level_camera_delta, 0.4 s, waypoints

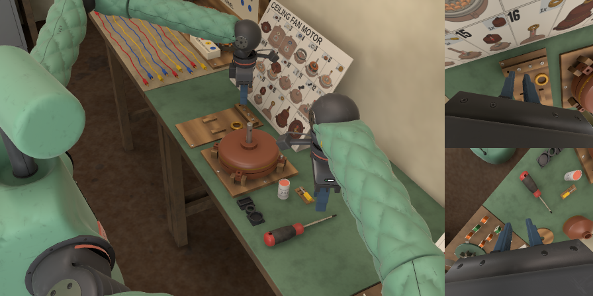R 196 764 738, 0 100 0, 6 0 100, 30. L 60 896 1289, 0 100 0, -6 0 -100, 18. Camera 963, 0 65 76, 100 1 0

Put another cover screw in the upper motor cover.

R500500500 L500533499
